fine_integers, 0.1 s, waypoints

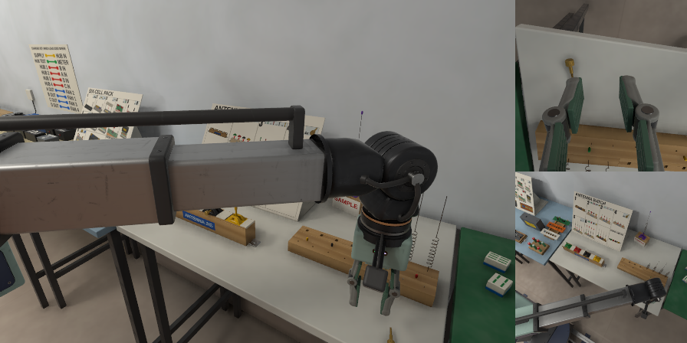R 611 511 100, 0 0 -100, -98 -19 0, 33. Base. Camera 665 128 476, -52 75 -41, 83 56 -2
61085,51051,9964,24250,-19963,-24,3334,0,0,0

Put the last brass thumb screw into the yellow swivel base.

65007,52251,6317,24167,-20130,31,3333,9,2,1
